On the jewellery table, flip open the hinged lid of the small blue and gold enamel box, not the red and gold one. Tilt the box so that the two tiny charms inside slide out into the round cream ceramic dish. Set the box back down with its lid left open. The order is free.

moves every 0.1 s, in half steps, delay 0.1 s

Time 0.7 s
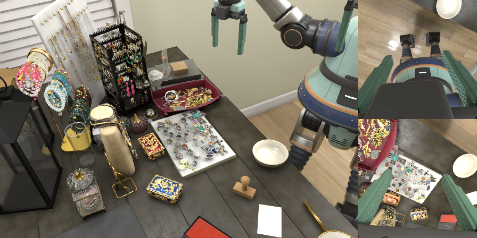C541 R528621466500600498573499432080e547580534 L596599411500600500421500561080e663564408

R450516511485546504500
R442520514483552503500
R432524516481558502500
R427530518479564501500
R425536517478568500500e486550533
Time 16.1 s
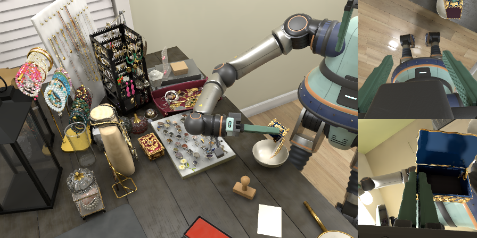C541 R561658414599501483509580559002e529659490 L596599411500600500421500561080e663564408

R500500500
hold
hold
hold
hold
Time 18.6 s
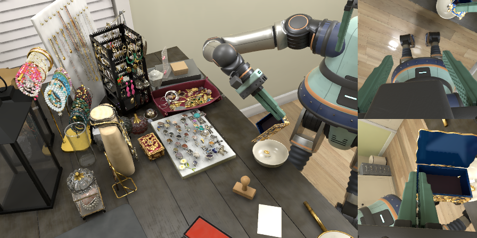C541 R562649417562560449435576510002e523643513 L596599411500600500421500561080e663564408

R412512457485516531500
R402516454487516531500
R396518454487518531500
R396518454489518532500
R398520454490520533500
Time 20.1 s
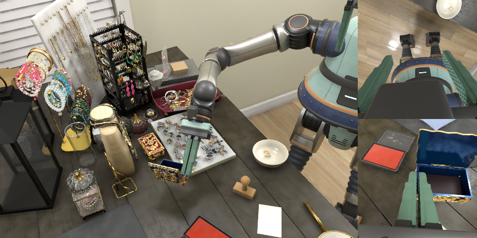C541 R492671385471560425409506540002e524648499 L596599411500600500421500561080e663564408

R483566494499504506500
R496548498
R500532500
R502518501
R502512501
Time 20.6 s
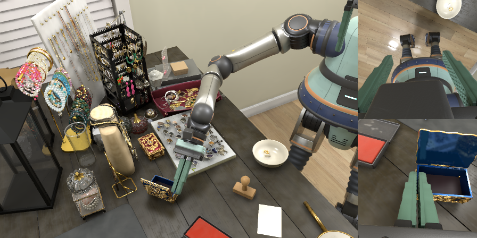C541 R485686383464557426410501544002e526654496 L596599411500600500421500561080e663564408

hold
hold
hold
R500500500500500500517
hold
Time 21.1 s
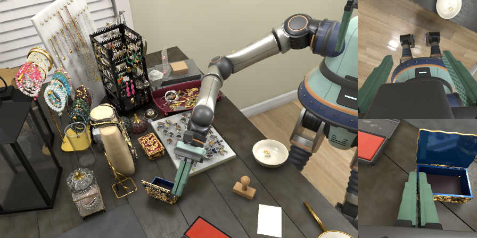C541 R486687383464557426410501544002e526655496 L596599411500600500421500561080e663564408

hold
hold
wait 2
R499496502
R501488503
R504472506
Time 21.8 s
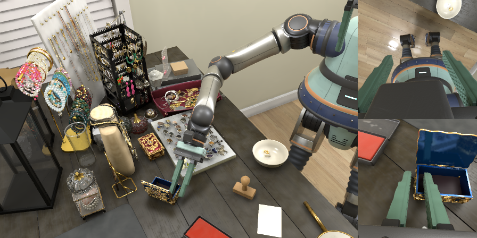C541 R486687383464557426410501544019e526655496 L596599411500600500421500561080e663564408

R505454512
R511442523
R519436538
R523440545e489470546
R521446544
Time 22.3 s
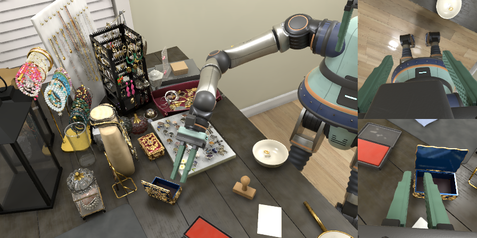C541 R488675388464557426410500544019e524650502 L596599411500600500421500561080e663564408

R516458535
R512474521
R505486512
hold
hold
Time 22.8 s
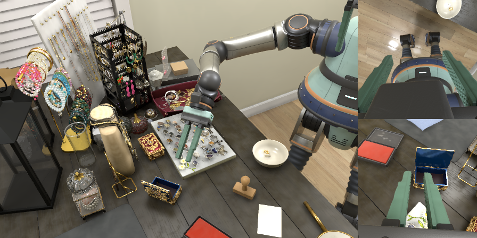C541 R492665396464558426410500544019e523646510 L596599411500600500421500561080e663564408

hold
hold
hold
hold
hold
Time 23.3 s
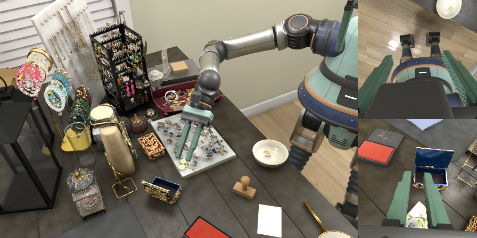C541 R492665396464558426410500544019e523646510 L596599411500600500421500561080e663564408

hold
hold
hold
hold
hold
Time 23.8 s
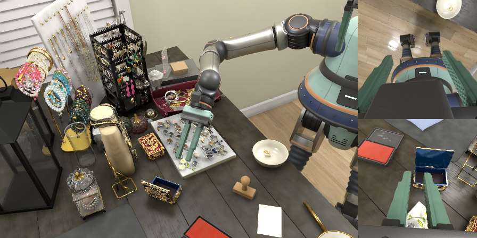C541 R492665396464558426410500544019e523646510 L596599411500600500421500561080e663564408

done
